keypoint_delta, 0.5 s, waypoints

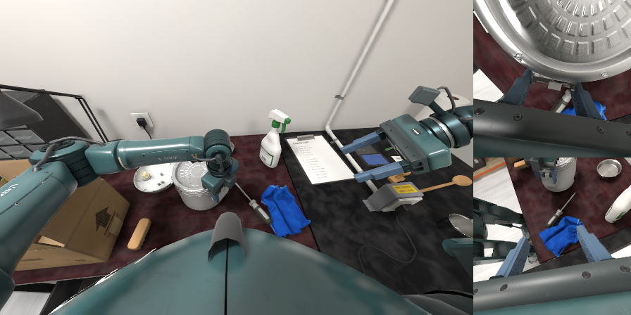R 268 272 236, -71 70 8, 12 1 99, 74. L -45 462 272, 0 100 1, 59 0 80, 59. Base. Head -2 47. Camera 579, 0 74 68, 100 0 0

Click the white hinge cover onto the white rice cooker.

R500500500 L497500503495499492506499508 B500500500
